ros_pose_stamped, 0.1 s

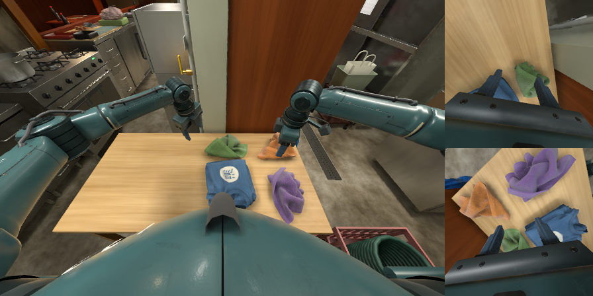R 469 -211 1010, 11 -3 -99, -94 33 -11, 66. L 578 122 981, 19 -6 -98, 82 -54 19, 69. Base. Head 0 49. Camera 107 0 1408, 66 0 -75, 0 -100 0
right_pose: {position: {x: 0.4692, y: -0.2111, z: 1.0099}, orientation: {x: -0.578, y: 0.814, z: -0.043, w: 0.038}}
right_gripper: {position: 0.0656}
left_pose: {position: {x: 0.5776, y: 0.1223, z: 0.9814}, orientation: {x: 0.875, y: 0.473, z: 0.072, w: 0.072}}
left_gripper: {position: 0.0687}
base: {forward: 0.0000, left: 0.0000, turn_left: 0.000}
head: {pan: 0.001, tilt: 0.851}

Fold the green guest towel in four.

right_pose: {position: {x: 0.4835, y: -0.2059, z: 1.0058}, orientation: {x: -0.633, y: 0.771, z: -0.049, w: 0.046}}
right_gripper: {position: 0.0616}
left_pose: {position: {x: 0.5871, y: 0.1152, z: 0.9773}, orientation: {x: 0.889, y: 0.443, z: 0.085, w: 0.083}}
base: {forward: 0.0000, left: 0.0002, turn_left: 0.000}
head: {pan: 0.002, tilt: 0.851}
